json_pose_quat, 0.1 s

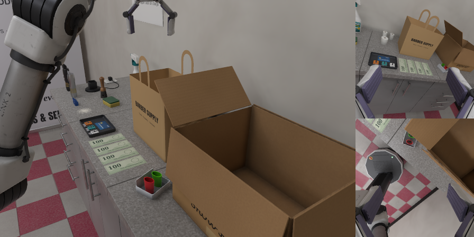R 435 -477 529, 0 0 -100, 0 -100 0, 96. L 545 282 365, 48 -87 -11, -80 -48 36, 96. Camera -280 -725 648, 88 22 -43, 24 -97 0
{"right": {"position": [0.435, -0.477, 0.529], "rotation": [0.000, 1.000, 0.000, -0.001], "gripper": 0.096}, "left": {"position": [0.545, 0.282, 0.365], "rotation": [0.440, 0.701, -0.255, 0.500], "gripper": 0.096}}

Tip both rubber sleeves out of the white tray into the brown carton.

{"right": {"position": [0.434, -0.477, 0.530], "rotation": [0.000, 1.000, 0.000, 0.000]}, "left": {"position": [0.545, 0.281, 0.366], "rotation": [0.439, 0.701, -0.255, 0.501]}}
